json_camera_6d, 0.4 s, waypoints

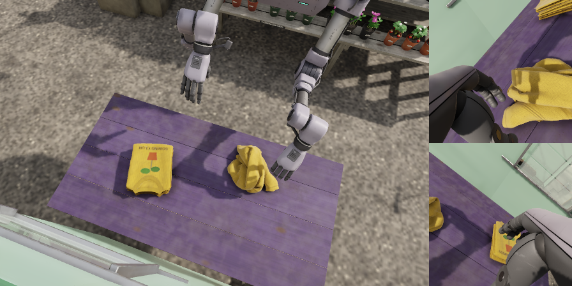R -47 -204 999, -1 41 91, -33 86 -39, 96, tips 15 -12 123, 26 105 124, 5 106 125, -16 106 122, -40 102 103. L 262 89 1079, -1 41 91, 67 -68 31, 52, tips 15 -13 124, 24 -81 126, 5 -80 125, -14 -80 122, -36 -83 110. Base. Camera 1138, 1 -41 -91
{"right": {"position": [-0.047, -0.204, 0.999], "rotation": [0.944, 0.305, -0.126, -0.330, 0.858, -0.393], "gripper": 0.096, "thumb": [0.015, -0.012, 0.123], "index": [0.026, 0.105, 0.124], "middle": [0.005, 0.106, 0.125], "ring": [-0.016, 0.106, 0.122], "little": [-0.040, 0.102, 0.103]}, "left": {"position": [0.262, 0.089, 1.079], "rotation": [-0.745, -0.612, 0.266, 0.667, -0.676, 0.312], "gripper": 0.052, "thumb": [0.015, -0.013, 0.124], "index": [0.024, -0.081, 0.126], "middle": [0.005, -0.080, 0.125], "ring": [-0.014, -0.080, 0.122], "little": [-0.036, -0.083, 0.110]}, "base": [0.000, 0.000, 0.000]}

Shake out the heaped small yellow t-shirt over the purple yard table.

{"right": {"position": [-0.047, -0.204, 0.999], "rotation": [0.944, 0.305, -0.126, -0.330, 0.858, -0.393], "gripper": 0.096, "thumb": [0.015, -0.012, 0.123], "index": [0.026, 0.105, 0.124], "middle": [0.005, 0.106, 0.125], "ring": [-0.016, 0.106, 0.122], "little": [-0.040, 0.102, 0.103]}, "left": {"position": [0.257, 0.102, 1.108], "rotation": [-0.657, -0.691, 0.301, 0.754, -0.593, 0.282], "gripper": 0.037, "thumb": [0.016, -0.027, 0.123], "index": [0.023, -0.073, 0.124], "middle": [0.005, -0.076, 0.125], "ring": [-0.014, -0.077, 0.122], "little": [-0.034, -0.076, 0.109]}, "base": [0.000, 0.000, 0.000]}
